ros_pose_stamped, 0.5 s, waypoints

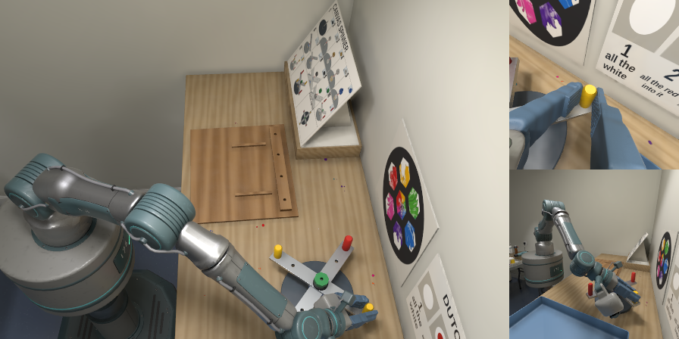R 833 -247 116, 77 34 -54, 40 -92 0, 20. Base. Camera 547 -657 1260, 0 60 -80, 100 0 0
pose: {position: {x: 0.8326, y: -0.2466, z: 0.1159}, orientation: {x: -0.860, y: -0.180, z: -0.466, w: 0.100}}
gripper: {position: 0.0202}
base: {forward: 0.0000, left: 0.0000, turn_left: 0.000}

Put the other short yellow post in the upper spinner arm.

pose: {position: {x: 0.8332, y: -0.2485, z: 0.1174}, orientation: {x: -0.860, y: -0.180, z: -0.466, w: 0.100}}
gripper: {position: 0.0303}
